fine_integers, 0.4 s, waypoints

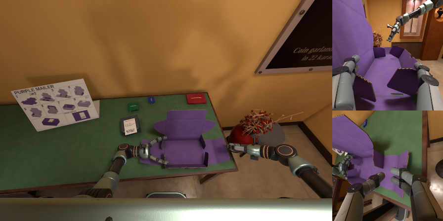R 394 -365 120, 42 63 -66, 22 -77 -60, 11, tips 0 -14 145, 12 14 146, -12 14 146. L 385 6 91, 6 -100 -2, -100 -6 -6, 124, tips 0 69 148, 12 -70 148, -12 -73 146. Base. Head 0 53. Camera 122 -2 817, 60 0 -80, 0 -100 0
39390,-36536,11963,-23714,-781,-6283,1111,0,-1423,14483,1152,1410,14627,-1151,1387,14600,38543,551,9100,12453,-12423,12830,12354,0,6925,14762,1152,-6967,14780,-1151,-7311,14649,0,0,0,14,9236

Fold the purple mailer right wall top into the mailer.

39064,-41188,8386,-23283,692,-2463,565,0,-1161,14480,1151,1132,14619,-1151,1251,14580,38721,643,8181,12405,-12672,12972,5772,0,3224,14821,1151,-4276,15196,-1152,-4356,15209,1,5,1,13,9236
